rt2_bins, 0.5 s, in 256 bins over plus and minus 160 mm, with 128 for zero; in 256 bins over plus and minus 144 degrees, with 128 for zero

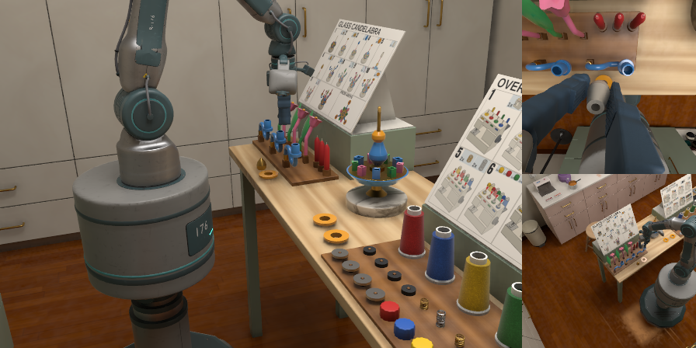R 305 272 932, -1 2 -100, 31 -95 -3, 28. Base. Camera 738 -1107 1330, -32 88 -36, 94 33 -5

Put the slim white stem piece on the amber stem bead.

0 214 83 170 128 128 118 199 128 128 128
